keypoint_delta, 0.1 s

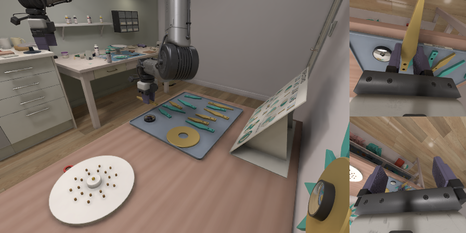R -576 132 832, 0 100 0, -23 0 97, 94. L -127 382 797, 0 100 0, 59 0 81, 27. Base. Camera 451, 1 52 86, 100 -2 0

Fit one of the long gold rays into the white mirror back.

R500500500 L451500454485500478517500523 B500500500
